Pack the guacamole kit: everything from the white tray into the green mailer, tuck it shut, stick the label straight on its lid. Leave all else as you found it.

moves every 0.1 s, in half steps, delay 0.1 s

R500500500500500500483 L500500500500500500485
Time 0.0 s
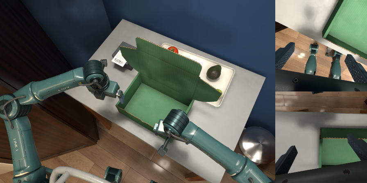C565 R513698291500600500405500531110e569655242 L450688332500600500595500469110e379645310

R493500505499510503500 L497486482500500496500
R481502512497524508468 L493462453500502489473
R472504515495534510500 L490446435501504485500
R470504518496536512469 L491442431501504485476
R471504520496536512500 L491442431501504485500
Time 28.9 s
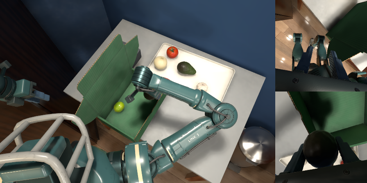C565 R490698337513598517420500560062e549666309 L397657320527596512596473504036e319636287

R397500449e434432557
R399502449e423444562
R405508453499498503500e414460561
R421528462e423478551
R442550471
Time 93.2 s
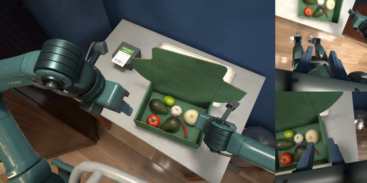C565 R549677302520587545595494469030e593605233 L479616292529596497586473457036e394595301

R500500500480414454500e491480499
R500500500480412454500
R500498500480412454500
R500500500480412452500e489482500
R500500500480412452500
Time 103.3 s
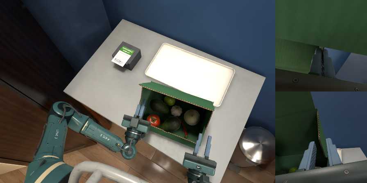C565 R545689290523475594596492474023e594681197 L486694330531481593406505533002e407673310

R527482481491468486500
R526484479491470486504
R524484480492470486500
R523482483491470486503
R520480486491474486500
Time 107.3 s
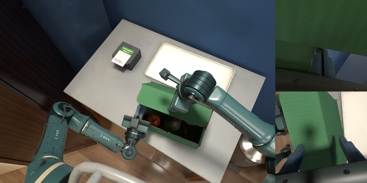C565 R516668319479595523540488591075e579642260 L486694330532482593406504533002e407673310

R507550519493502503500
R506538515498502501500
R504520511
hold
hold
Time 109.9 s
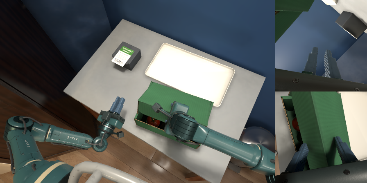C565 R512691312492584554536452580059e585656252 L459703339541500591418544537016e371663294

R496546484529500487500 L480518544475510475500
R497540486524500489500 L483516545477510474504
R496530484518500491500 L485516544480510476500
R494520479511500496505 L485516544480510476503
R487504466500500500500 L486516546479510474500
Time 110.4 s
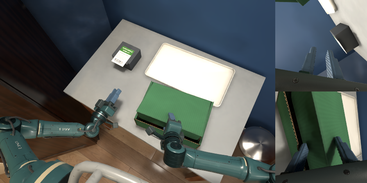C565 R511702307500570572530432567060e583664250 L454707352551508586435569532026e367658292

R483496461493500503500 L486516546477510474503
R483508466491500504500 L486514546478510476500
R487526473493500503500 L484514547480508476500e505494509
R492542479 L483514550477508474500
R496548489 L483514551477510473500
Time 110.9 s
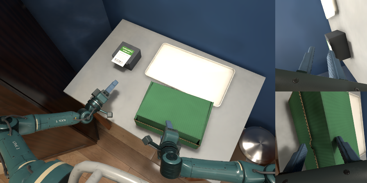C565 R508704299499573569531435569064e582667250 L451711363560511579454586523029e367656292

R495546493e498498505 L480514555475510473500
R496540495e497464527 L482514558475508473500
R497534499e496450534 L482512560475508473500
R500526500e494456528 L482510558475508473500
R502514499500500500503e498474516 L479510557475508473500
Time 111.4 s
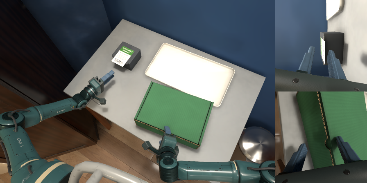C565 R506716297499573568531435569064e580661254 L445715380570511570481598503029e374658298

R502494495500500500490 L483510550478506476500
R501456480498500501500 L492504529488504485500
R508430476496500501479
R525440497488500502500
R541462529481502505476
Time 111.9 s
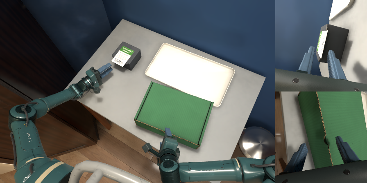C565 R508707294498574567532437571053e584653254 L443716388575509566495600492029e379659303

R554480552473502508500
R561488564471502509484
R563488568470502511500
R562490566470502511489e513464489
R564490566470502511500
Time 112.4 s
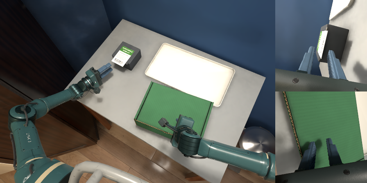C565 R522702307494587548537457583024e591644248 L442716388575509566495600492029e379659302

R564488566470502511492
R561488564469502510500
R554490557475502507500
R529496532487502505500
R509500507496500501500
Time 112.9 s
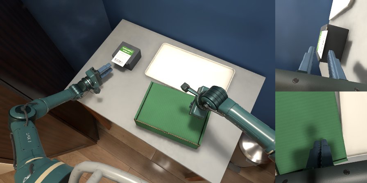C565 R539699326485596522542486590004e588639252 L442717389575510566495600492029e379659302

hold
R500500500
hold
L507500506
L526502522
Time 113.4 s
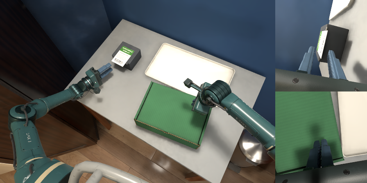C565 R539699326485597521542487590004e588640252 L443717389575510566495600492029e379659303

L542504537498500501491
L542506537
L530504527
L514500514
hold
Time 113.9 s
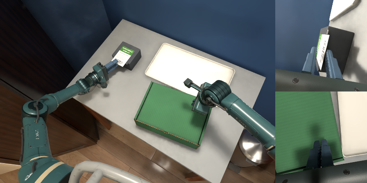C565 R539699326485597521542487590004e588639252 L451718396575510565494599491020e389662308

L500500500
L500500500502498499480
hold
L500500500500500500500
hold
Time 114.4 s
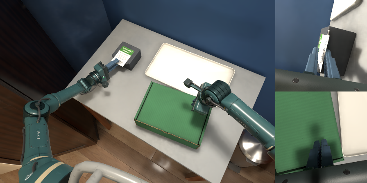C565 R539699326485597521542487590004e588640252 L451717397574510566495600492005e389663308

hold
hold
L500500500
hold
hold
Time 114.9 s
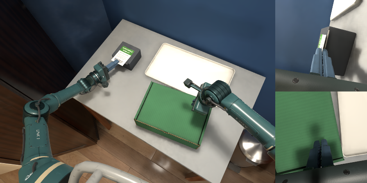C565 R539699326485597521542487590004e588640252 L451717397574510566494599492000e389663308

hold
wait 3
L491492486
L481478473
L473452463
L475432458
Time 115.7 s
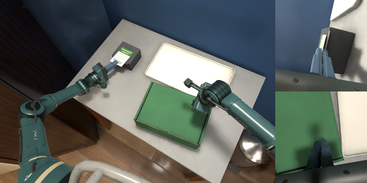C565 R539699326485597521542487590004e588640252 L449714393574510566494599491000e381658304

L484426453
L497430448
L522444440500500500500
L547462433500498500500
L565476428500496500500e485498484
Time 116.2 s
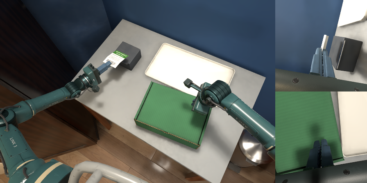C565 R539699326485597521542487590004e588640252 L449697378573510567494599491000e366650294

L572480425e496502495
L574482425502496499500e504502505
L575482426502496499500
L573482427500496500500
L572484425500496500500
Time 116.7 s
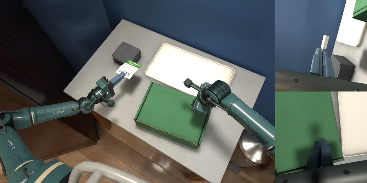C565 R539699326485597521542487590004e588640252 L469691358571509570495600491000e368651295

L572484425501496502500
L573486427501496502500e551520538
L573492427500494500500
L573500427
L573512427500496500500
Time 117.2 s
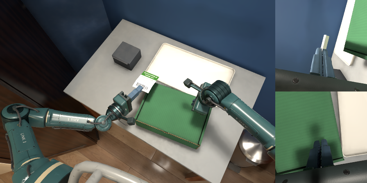C565 R539699326485597521542487590004e588639252 L488688338567510573495599491000e382659305

L573520427500496500500e592558529
L573524427500496500500e600562520
L569526429500494500500e601564506
L561532436e592560495
L551536448498498501500e573548489
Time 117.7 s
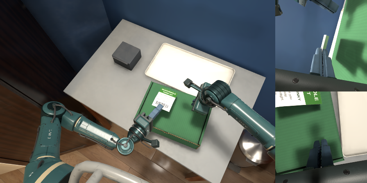C565 R539699326485597521542487590004e588639252 L508693318564510576495599491000e408675309

L531540469494498502500
R500500500 L512540487493498503500
L501542497493500503500
L500542500493502503500
L501526502
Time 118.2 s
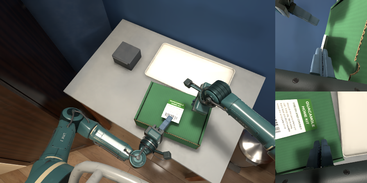C565 R539699326485597521542487590004e588640252 L513704312563515576493599485000e414682306

L500508500
hold
hold
R461512511
R425524522
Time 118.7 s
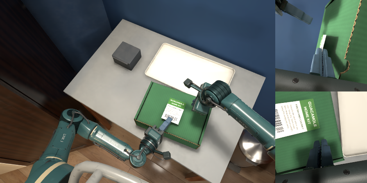C565 R536700327485596521542487590004e586640254 L514707312563517576493598484000e414682305

R419530524
R434532519
R463534510
R488532502
R500526500
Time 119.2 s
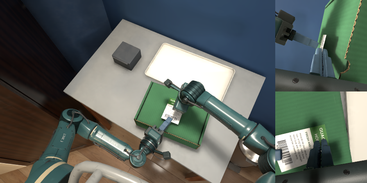C565 R523708331485597521542487590004e577644262 L513707312563517576493598484000e414682305

R500518500
R500512500
R500510500
hold
hold
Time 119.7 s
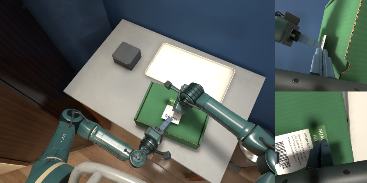C565 R523710331485596522542486590004e577646262 L513707312563517576493598484000e414682305

hold
L500498500500500500510
L500494500500500500514
L501492502
L501492502
hold
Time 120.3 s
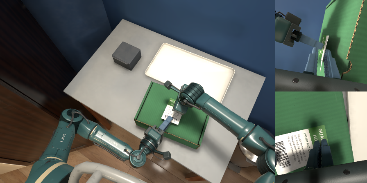C565 R523710331485596522542486590004e577646262 L513705312563517576493599484014e414682306

L497498497
L487498477e499502498
L475494462e493506494
L457478482e463490499
L436464516500502500500e430462508
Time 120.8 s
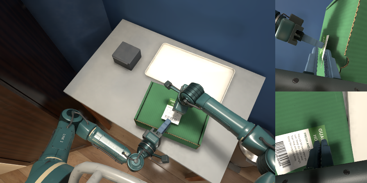C565 R523710331485596522542486590004e577646262 L510703307563517576493598484014e410681305

L425460539500504500500e404438511
R499508498 L426460548500508500500e392424503
R496496489 L426462554500510500500e385418486
R489484476 L425466555500510500512e385416469
R483484461 L421472552502510499500e390420452
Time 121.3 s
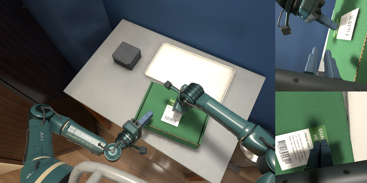C565 R522710329485597521542487590004e578645261 L489693318568517572491598484015e381661303

R481496456 L419478550502510499521
R487516471 L418484553500508500500
R494524490 L418486555500508500518
R499518498 L428490547500508500500
L440492538500506500518
